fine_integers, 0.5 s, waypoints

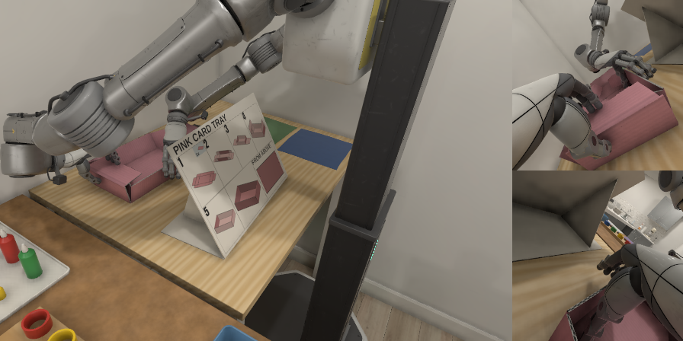R 449 100 29, -14 23 -96, -51 82 27, 104, tips 8 -15 130, 25 113 135, 6 113 135, -11 113 132. L 566 275 68, 0 -50 -87, -1 87 -50, 57, tips 13 -14 134, 25 -86 136, 7 -88 135, -11 -87 131. Base. Camera -196 785 630, 40 -74 -54, -86 -51 7
44888,10021,2946,8433,-29208,-3998,10370,828,-1455,13025,2471,11272,13475,634,11267,13537,-1107,11274,13172,56608,27497,6753,-230,30346,-8109,5655,1266,-1443,13392,2512,-8617,13557,701,-8819,13497,-1121,-8677,13111,0,0,0

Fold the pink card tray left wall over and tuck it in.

44437,9267,4310,10991,-28094,-3878,10350,835,-1213,13168,2475,11270,13485,692,11229,13523,-1133,11211,13179,56624,27495,6692,-231,30354,-8103,5352,1266,-1641,13392,2508,-8628,13559,602,-8561,13503,-1117,-8697,13113,4,9,1
